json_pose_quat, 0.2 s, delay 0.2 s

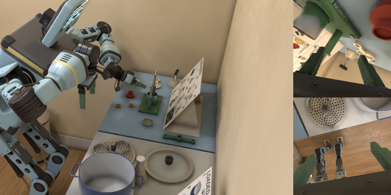R 385 -226 329, 0 0 -100, 0 -100 0, 110. L 503 378 80, 78 36 -51, -56 75 -34, 68. Base. Camera 791 -1416 1132, -12 84 -53, 98 19 9
{"right": {"position": [0.385, -0.226, 0.329], "rotation": [0.000, -1.000, 0.000, 0.000], "gripper": 0.110}, "left": {"position": [0.503, 0.378, 0.080], "rotation": [0.494, -0.352, 0.795, 0.004], "gripper": 0.068}, "base": [0.000, 0.000, 0.000]}

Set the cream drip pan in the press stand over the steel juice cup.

{"left": {"position": [0.499, 0.417, 0.085], "rotation": [0.396, -0.527, 0.752, 0.005]}}
